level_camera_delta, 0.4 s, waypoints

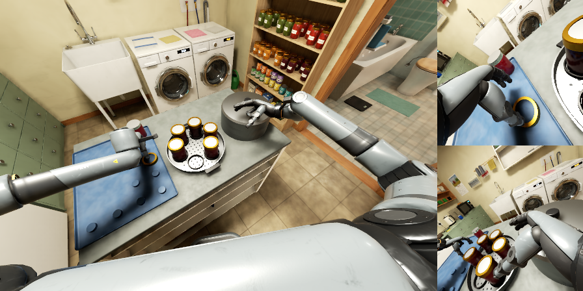R 105 441 484, -86 42 -29, -32 0 95, 96, tips 17 -13 122, 29 107 123, 6 107 124, -13 40 67. L -355 570 396, -1 100 0, 55 1 -84, 83, tips 16 3 124, 28 -97 125, 6 -96 125, -13 -40 67. Camera 643, 0 81 59, 100 0 0

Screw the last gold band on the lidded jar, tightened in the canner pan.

R500500500t500500500i500500500m500500500r500500500 L511521482499492499499t500500500i500500500m500500500r500500500
